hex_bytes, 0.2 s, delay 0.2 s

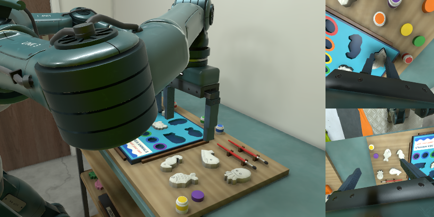R 52 231 496, 0 100 0, -59 0 81, 110. L 3 377 950, 0 100 0, 70 0 72, 31. Base. Camera 431, 0 38 93, 100 -1 0

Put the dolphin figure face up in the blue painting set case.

800800800800800800000804803834800800800CA9800800800
